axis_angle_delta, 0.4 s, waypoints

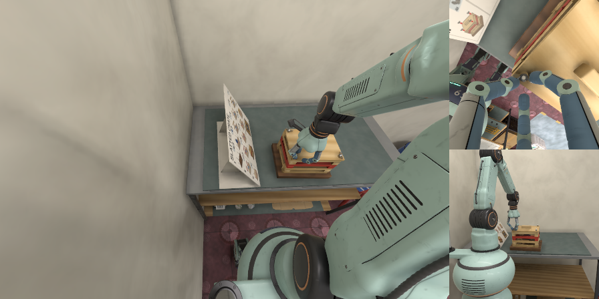R 343 -106 194, 1 -1 -100, 13 -99 1, 24, tips 0 -16 146, 21 6 148, -20 11 147. Base. Camera 38 207 737, 54 -3 -84, -5 -100 0

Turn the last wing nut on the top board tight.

position: -0.2 0.3 0.0; rotation: 0.03 0.00 -1.00 15.2; gripper: 0.9; thumb: 0.0 -0.4 0.1; index: -2.0 0.4 -0.7; middle: 0.0 0.0 0.0
base: 0.0 0.0 0.0
